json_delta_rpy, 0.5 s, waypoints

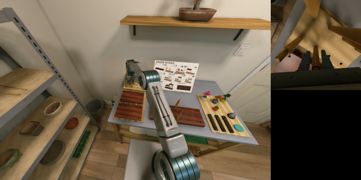R 679 305 90, 0 0 -100, 64 -77 0, 28. Base. Camera 3 163 720, 68 10 -73, 15 -99 0

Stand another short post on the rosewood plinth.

{"arm": {"position": {"x": -0.2, "y": -0.3, "z": 0.8}, "grip": 0.00}}
